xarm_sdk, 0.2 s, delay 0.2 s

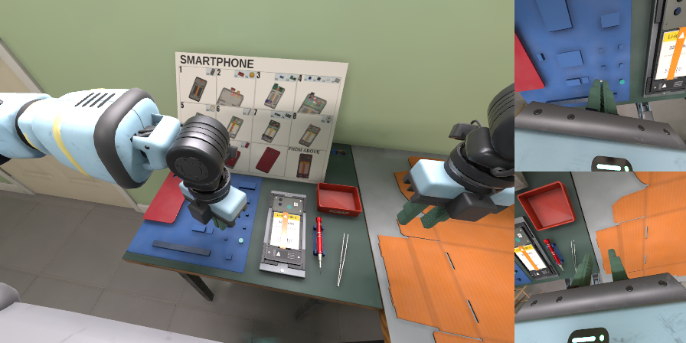R 436 -242 118, 1 0 -100, -1 -100 0, 30. L 409 118 49, 0 0 -100, -39 -92 0, 3. Base. Head 9 49. Camera 222 12 442, 65 10 -75, 15 -99 0
right.set_servo_cartesian([435.9, -241.9, 118.4, -179.9, -0.3, -0.8])
right.set_gripper_position(231)
left.set_servo_cartesian([409.4, 118.5, 48.9, 180.0, 0.1, -22.9])
left.set_gripper_position(21)
base.move(0.0, 0.0, 0.0)
head.move(8.7, 48.6)

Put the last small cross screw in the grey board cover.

right.set_servo_cartesian([435.7, -242.3, 117.9, -179.9, -0.3, -0.8])
left.set_servo_cartesian([457.7, 40.0, 48.1, 179.9, -0.2, -22.8])
left.set_gripper_position(35)
base.move(-0.1, 0.0, 0.0)
